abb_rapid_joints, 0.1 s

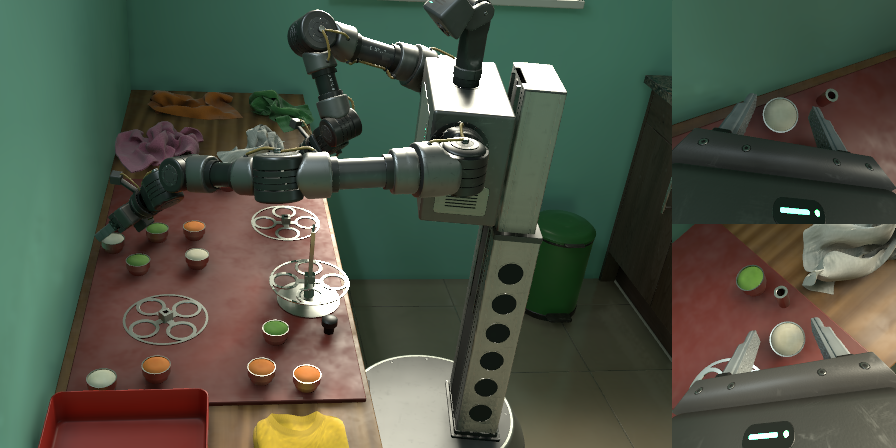R joints 113 -13 -141 133 -77 -31 79, 484 -177 69, 65 -28 -71, -39 -92 0, 73. L joints 89 17 -109 50 -30 0 -74, 833 170 70, 65 -28 -70, -40 -92 0, 73. Torso joints 661. Base. Camera 321 1813 1083, 0 -87 -50, -100 -4 8
T_ROB_R: MoveAbsJ [113.3,-13.1,-140.6,132.9,-77.4,-30.6,78.8], vmax, fine, tool0;
T_ROB_R: g_MoveTo 72.6;
T_ROB_L: MoveAbsJ [88.8,17.0,-109.4,50.0,-29.9,0.3,-73.9], vmax, fine, tool0;
T_ROB_L: g_MoveTo 73.5;
Set_torso [660.7];
Set_base [0.0,0.0,0.0];

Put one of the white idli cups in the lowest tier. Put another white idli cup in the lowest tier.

T_ROB_R: MoveAbsJ [110.2,-14.1,-142.4,131.3,-78.0,-32.4,80.0], vmax, fine, tool0;
T_ROB_L: MoveAbsJ [86.9,16.4,-109.6,48.6,-28.3,0.2,-74.6], vmax, fine, tool0;
